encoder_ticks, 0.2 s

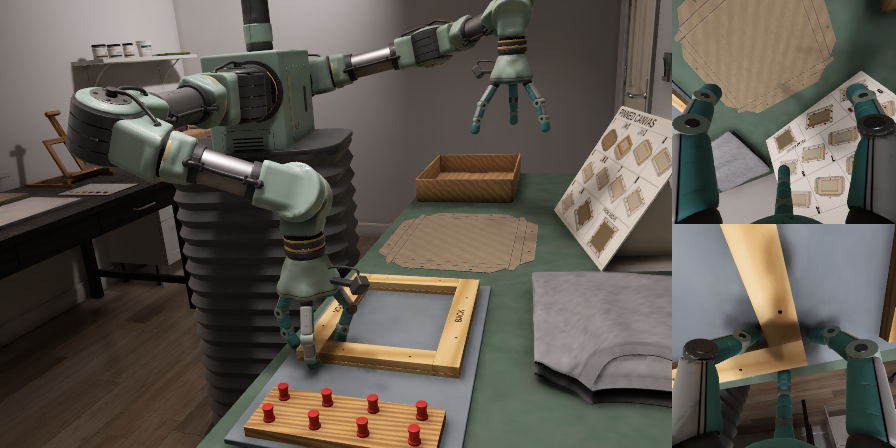R joints 87 104 -112 116 -124 79 -44, 236 -545 23, 0 0 -100, -80 -59 0, 64, tips 0 -40 147, 34 20 147, -34 20 147. L joints 99 5 -82 62 -132 127 92, 578 8 264, 0 0 -100, 18 98 0, 142, tips 0 82 147, 71 -41 147, -71 -41 147. Torso joints 379. Base. Camera 440 -1264 441, -20 93 -29, 98 19 -8
3039,3230,769,3373,637,2949,1546,64,0,-40,147,34,20,147,-34,20,147,3172,2110,1115,2750,547,3498,3090,142,0,82,147,71,-41,147,-71,-41,147,379,0,0,2048

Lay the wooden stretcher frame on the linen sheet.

3039,3230,766,3372,638,2945,1548,52,0,-32,147,27,16,147,-27,16,147,3172,2109,1114,2748,547,3498,3089,142,0,82,147,71,-41,147,-71,-41,147,379,0,0,2048
